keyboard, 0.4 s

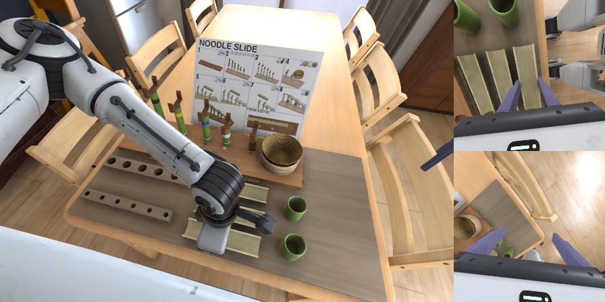R 410 308 151, 0 100 0, 50 0 -86, 128. L -13 524 141, 0 100 0, -26 0 -97, 46. Base. Head 14 52. Camera 1279, 0 79 62, 100 0 0

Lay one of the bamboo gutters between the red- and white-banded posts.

L> d12 r49 w66 j2 x10
